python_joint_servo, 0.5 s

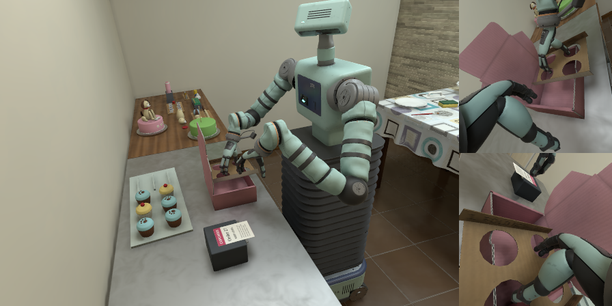R joints 39 23 -42 109 58 -94 49, 441 -7 78, 0 0 -100, 75 66 0, 74, tips 12 -4 104, 18 83 105, 4 83 105. L joints 23 39 -10 129 89 -110 39, 406 182 157, 0 -1 -100, -73 69 -1, 74, tips 12 4 104, 18 -82 105, 3 -82 105. Torso joints 288. Base. Camera 663 1025 713, -19 -86 -47, -96 26 -9
right.servo_j([0.674, 0.398, -0.733, 1.907, 1.013, -1.635, 0.847])
right.gripper.move(0.074)
right.move_thumb(0.012, -0.004, 0.104)
right.move_index(0.018, 0.083, 0.105)
right.move_middle(0.004, 0.083, 0.105)
left.servo_j([0.409, 0.686, -0.179, 2.256, 1.554, -1.916, 0.674])
left.gripper.move(0.074)
left.move_thumb(0.012, 0.004, 0.104)
left.move_index(0.018, -0.082, 0.105)
left.move_middle(0.003, -0.082, 0.105)
torso.move(0.288)
base.move(0.000, 0.000, 0.000)

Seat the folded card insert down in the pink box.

right.servo_j([0.673, 0.397, -0.734, 1.906, 1.010, -1.632, 0.845])
right.gripper.move(0.060)
right.move_thumb(0.012, 0.005, 0.104)
right.move_index(0.018, 0.076, 0.105)
right.move_middle(0.004, 0.075, 0.105)
left.move_middle(0.004, -0.083, 0.105)
